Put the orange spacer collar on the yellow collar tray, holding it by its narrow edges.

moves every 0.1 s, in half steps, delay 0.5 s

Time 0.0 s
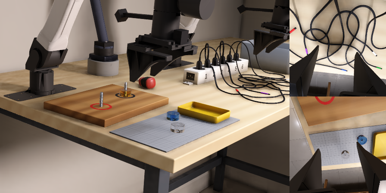C516 R500563512499600502564499577075 L593565627499600500563501578075

hold
R495502515499500498500
R490502538497500497500
R481504564496500495500
R478504587494500494500
R473508597493500492500
R474514599493500492500
R474520599493500492500
R472528599493502492500
R474528588493502492500
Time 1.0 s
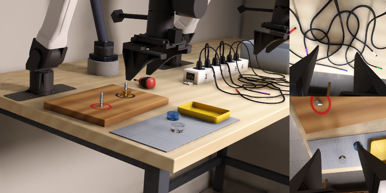C516 R498564521500600501564499577075 L593565627499600500563501578075

R481522564
R490514536496500495500
R495506515
hold
R500500500
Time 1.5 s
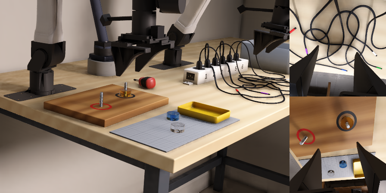C516 R492568544506600496563499577075 L593565627499600500563501578075

R500500500498500501491
R503510501497500497500
R508524504496500495490
R510538503495500493500
R507544502495500493496
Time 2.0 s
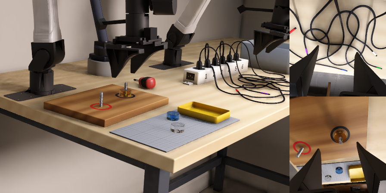C516 R489571553509599494564499577075 L593565627499600500563501578075

R505542502496500495500
R503536501
R503526501
R501518502
R500512500
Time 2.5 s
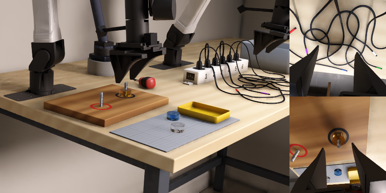C516 R490576553513599492564498577052 L593565627499600500563501578075

hold
hold
R500504500498500501460
R499504498498500501460
R497504499500500500460
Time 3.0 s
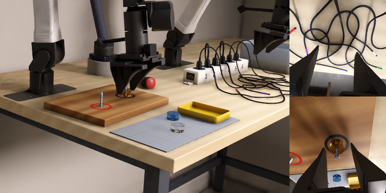C516 R491582554514599491564498577052 L593565627499600500563501578075

R498504501500500500471
hold
hold
R498484501
R500464500
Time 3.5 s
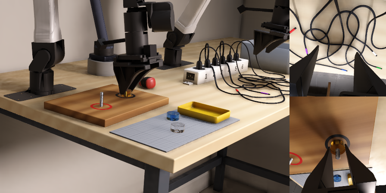C516 R491582553515598490564498577029 L593565627499600500563501578075

R500442500
R504432499
R511438494
R523454492
R544476480
R565490468
R585500459
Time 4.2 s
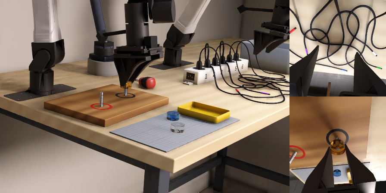C516 R491577553514599490564498577029 L593565627499600500563501578075

R598504454
R601512451
R601518451
R600528453
R596534454
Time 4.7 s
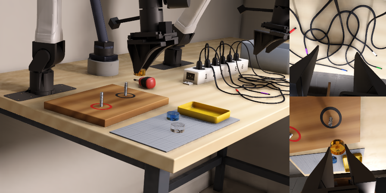C516 R502568549515598490564498577029 L593565627499600500563501578075

R576534462
R550528473
R523516487
hold
hold
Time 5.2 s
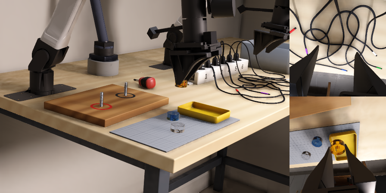C516 R527571537516598490564498577029 L593565627499600500563501578075

hold
R505522496
R512540491
R514552493
R511548496
R504540499
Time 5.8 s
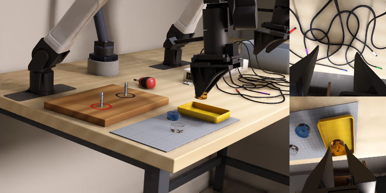C516 R537576532515598489564498577029 L593565627499600500563501578075

R500530500
R498520501
hold
hold
R498518501503500501510
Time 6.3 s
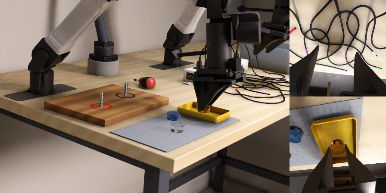C516 R539584531515598490564499577029 L593565627499600500563501578075

hold
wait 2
R500502500
R500476500
R497446503503498501517
R495420508
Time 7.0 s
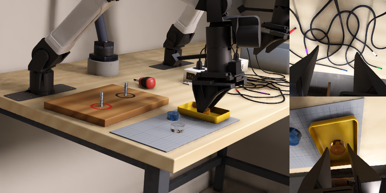C516 R539586531515598490564498577039 L593565627499600500563501578075

R485410512499500498525
R478412516
R482434519
R490462512
hold
hold
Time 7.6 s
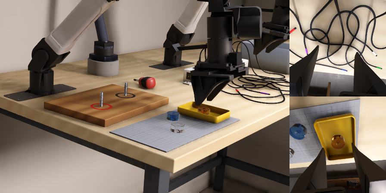C516 R538578532513599491563499577056 L593565627499600500563501578075

hold
hold
hold
hold
hold
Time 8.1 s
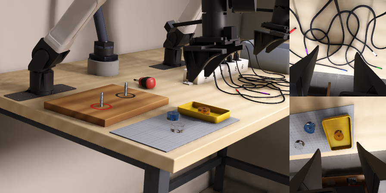C516 R535566534514599491564498577075 L593565627499600500563501578075

hold
hold
hold
hold
hold
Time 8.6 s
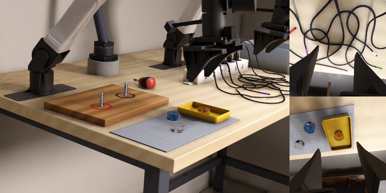C516 R535566534514599491563498577075 L593565627499600500563501578075

hold
hold
hold
hold
hold
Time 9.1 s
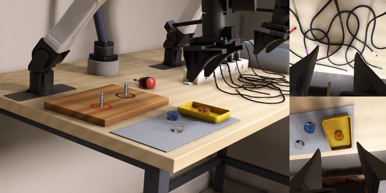C516 R535566534514599491563498577075 L593565627499600500563501578075

done
